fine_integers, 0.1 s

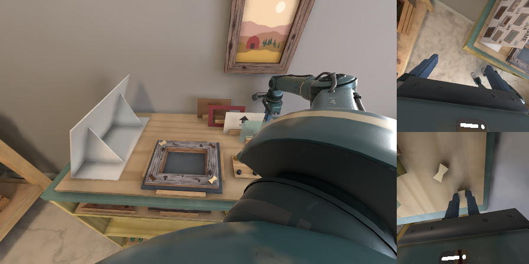R 283 -770 37, -1 -11 -99, 73 -68 7, 18. L 596 253 416, 29 -19 -94, -56 -83 -1, 110. Base. Head -45 42. Camera 88 -59 522, 52 -53 -67, -71 -71 0
28310,-77010,3730,27923,12102,-768,1800,59631,25332,41551,28730,-8751,5090,11000,0,0,0,-7863,7343

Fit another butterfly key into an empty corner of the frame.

28321,-77006,3739,27921,12113,-760,0,59635,25334,41549,28730,-8750,5090,11000,11,22,0,-7841,7340
